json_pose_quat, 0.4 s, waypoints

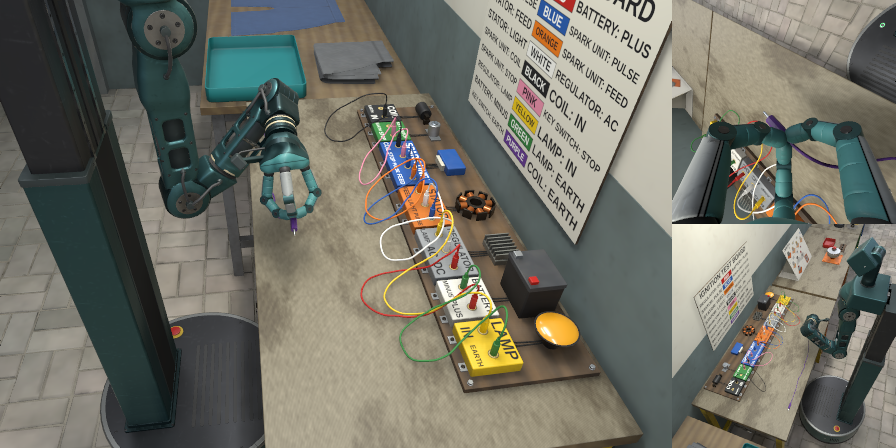R 279 -136 122, 8 -57 -82, 10 82 -56, 1, tips 0 -6 133, 9 5 137, -9 5 137. Base. Camera 233 -894 755, 13 75 -65, 99 -14 3
{"arm": {"position": [0.279, -0.136, 0.122], "rotation": [0.053, 0.035, 0.953, -0.295], "gripper": 0.001, "thumb": [0.000, -0.006, 0.133], "index": [0.009, 0.005, 0.137], "middle": [-0.009, 0.005, 0.137]}, "base": [0.000, 0.000, 0.000]}

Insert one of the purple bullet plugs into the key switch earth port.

{"arm": {"position": [0.330, -0.062, 0.142], "rotation": [0.177, -0.043, 0.941, -0.286], "gripper": 0.000, "thumb": [0.000, 0.002, 0.128], "index": [-0.008, -0.005, 0.122], "middle": [0.008, -0.004, 0.123]}}
